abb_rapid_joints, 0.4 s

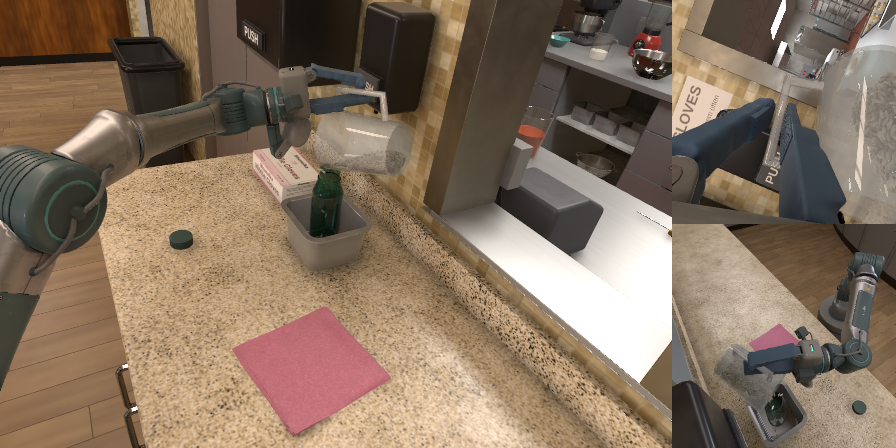R joints -39 36 62 -106 62 12, 770 320 382, 92 -35 17, 14 -13 -98, 13. Torso joints 19. Camera 304 -372 668, 44 69 -57, 87 -48 9
MoveAbsJ [-38.5,36.3,62.2,-106.3,61.7,11.6], vmax, fine, tool0;
g_MoveTo 13.1;
Set_torso [19.4];

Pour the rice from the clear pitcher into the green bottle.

MoveAbsJ [-38.1,32.9,74.4,-120.4,67.8,35.5], vmax, fine, tool0;
g_MoveTo 0.0;
